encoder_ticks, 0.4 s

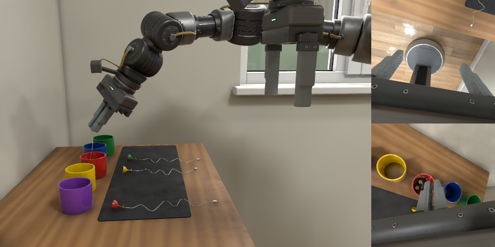R joints 102 26 -114 56 -51 -4 -96, 808 -342 133, 60 -6 -80, 48 -76 42, 6. L joints 131 -1 -108 96 -67 39 -171, 457 -10 252, 0 0 -100, 0 -100 0, 110. Torso joints 643. Camera 654 467 312, -9 -97 -22, -100 9 0
3206,2345,754,2680,1471,2006,957,6,3543,2032,823,3135,1288,2497,99,110,643

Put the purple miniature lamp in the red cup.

3125,2233,707,2424,1461,2168,884,6,3543,2032,823,3135,1288,2497,99,110,643
